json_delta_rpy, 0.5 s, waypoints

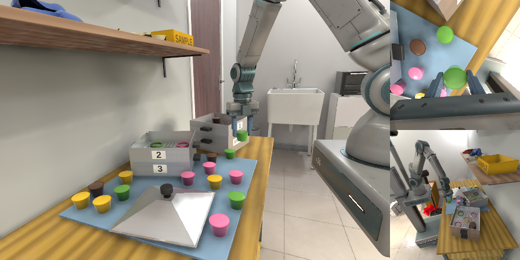R 377 -267 142, 0 1 -100, -94 -34 0, 47. Camera 402 543 382, 18 -95 -27, -98 -18 -4

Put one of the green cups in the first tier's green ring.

{"arm": {"position": {"x": 46.3, "y": -107.3, "z": 51.9}, "rotation": {"roll": 0.0, "pitch": 0.1, "yaw": 0.0}, "grip": 0.42}}
